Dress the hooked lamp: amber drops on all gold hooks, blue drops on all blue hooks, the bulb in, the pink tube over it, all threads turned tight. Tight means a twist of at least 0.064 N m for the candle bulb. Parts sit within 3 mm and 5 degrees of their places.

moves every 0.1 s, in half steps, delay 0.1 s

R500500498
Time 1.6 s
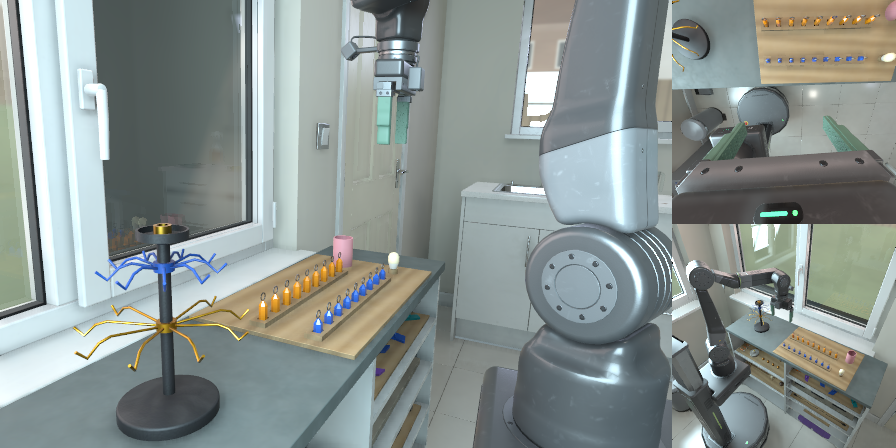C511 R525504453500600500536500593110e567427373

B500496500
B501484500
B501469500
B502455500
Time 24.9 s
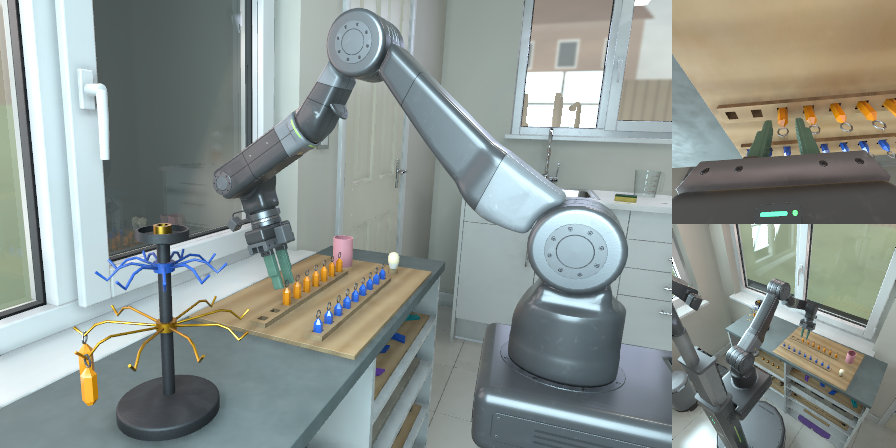C511 R477583484531594485542500591032e511467446

R507518495
hold
R502500498
hold
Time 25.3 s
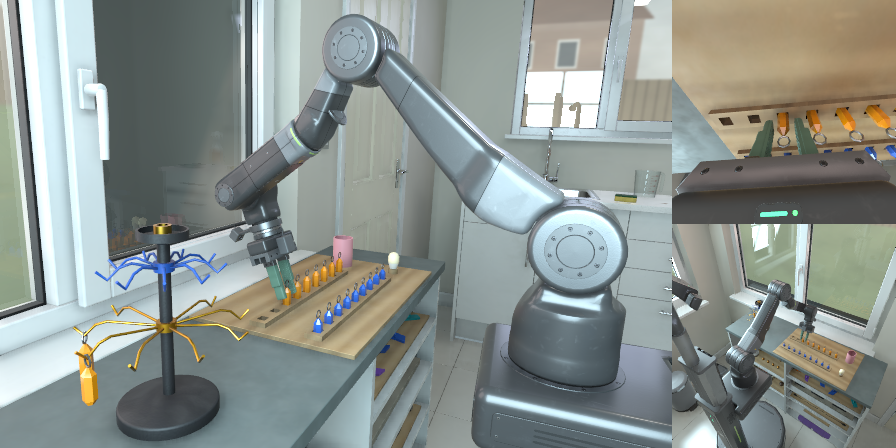C511 R477586484532594486542500591017e510468447

hold
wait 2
R502482500
R500464498
R491442486502500502500
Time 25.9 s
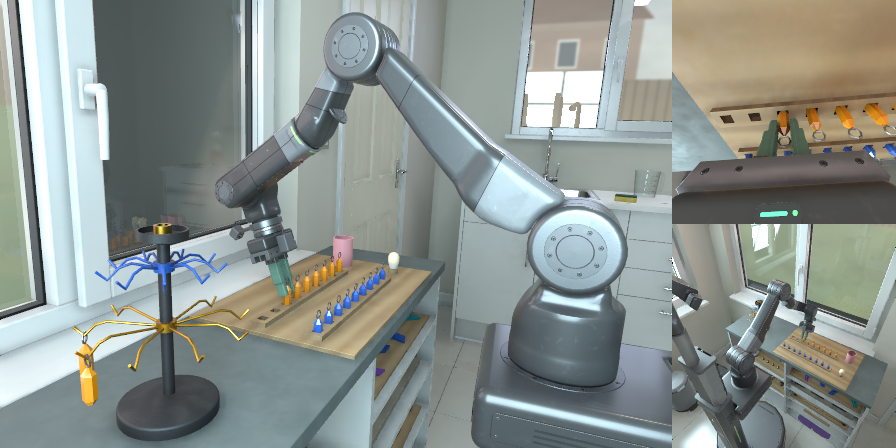C511 R477581483531594486542500591016e511466446

R478432469
R457442449500502500500
R440462431
R432476423500502500500
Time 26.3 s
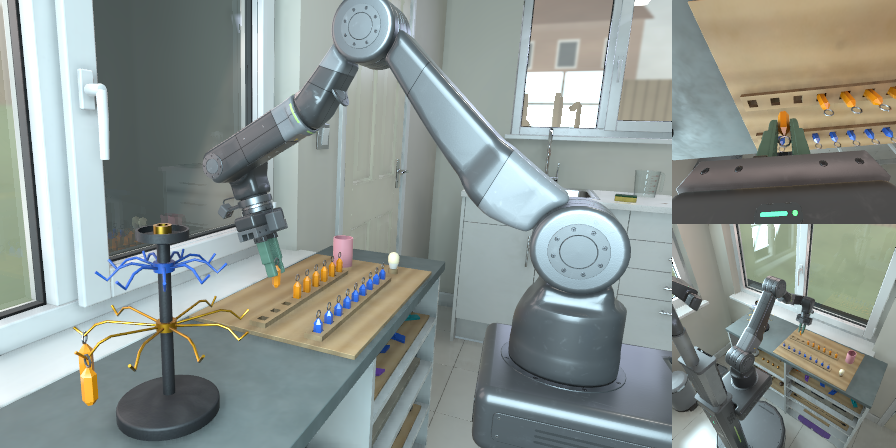C511 R469571474531594486543500590016e512462438

R432482421500504500500
R434484422
R434486422
R434488422500502502500
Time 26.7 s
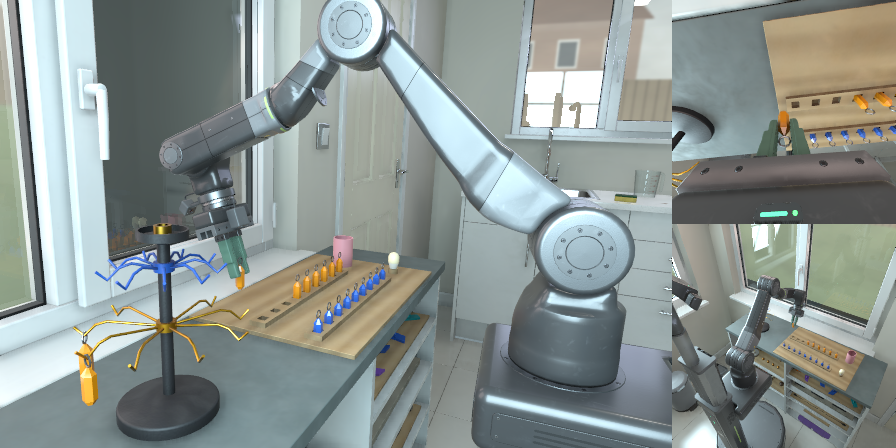C511 R454567457531594486544499590016e506464429

R432488421500504502500
R432490421
R434490422500504500500
R436490422
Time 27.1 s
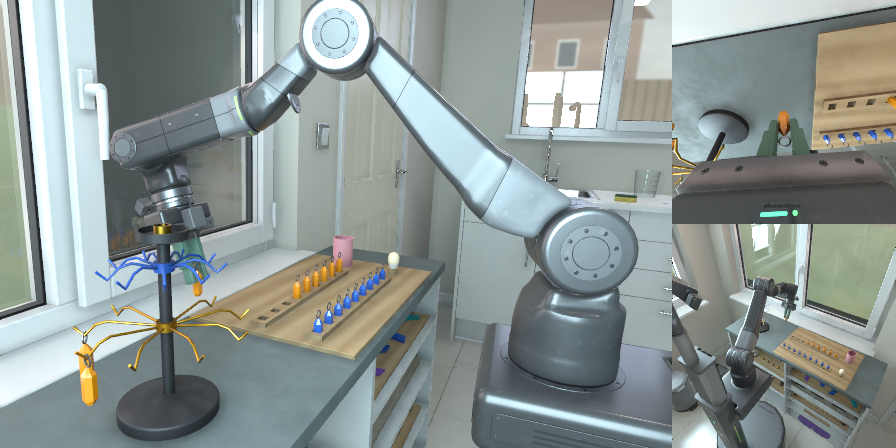C511 R438565440530594485547499588016e500470420

R436490420498502502500
R437492418498504502500
R441494417
R447498418500502500500
